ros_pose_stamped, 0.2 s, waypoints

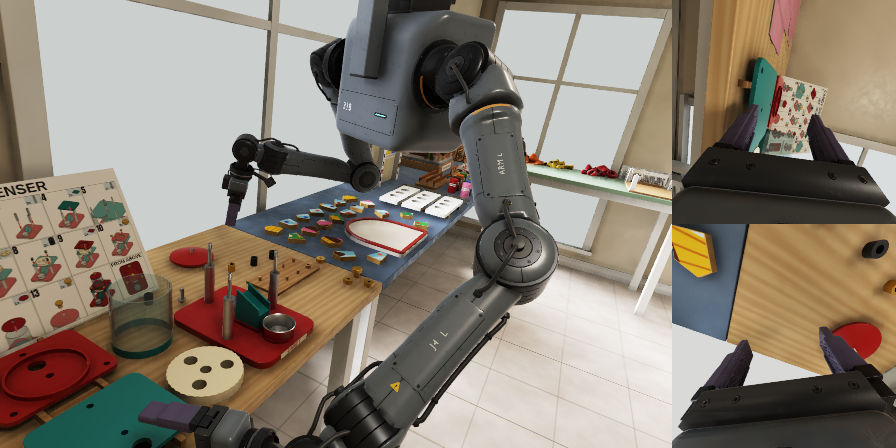R 256 -368 98, 10 -13 -99, 42 90 -8, 94. L 575 349 75, 71 -69 -15, 11 -10 99, 70. Base. Camera 632 794 550, -51 -79 -35, -86 50 12
right_pose: {position: {x: 0.2556, y: -0.3683, z: 0.0983}, orientation: {x: 0.212, y: 0.974, z: -0.053, w: 0.061}}
right_gripper: {position: 0.0940}
left_pose: {position: {x: 0.5751, y: 0.3495, z: 0.0746}, orientation: {x: 0.699, y: 0.293, z: 0.252, w: 0.602}}
left_gripper: {position: 0.0697}
base: {forward: 0.0000, left: 0.0000, turn_left: 0.000}

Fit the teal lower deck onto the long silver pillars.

right_pose: {position: {x: 0.2556, y: -0.3682, z: 0.0983}, orientation: {x: 0.212, y: 0.974, z: -0.053, w: 0.061}}
left_pose: {position: {x: 0.5772, y: 0.3471, z: 0.0656}, orientation: {x: 0.699, y: 0.293, z: 0.252, w: 0.602}}
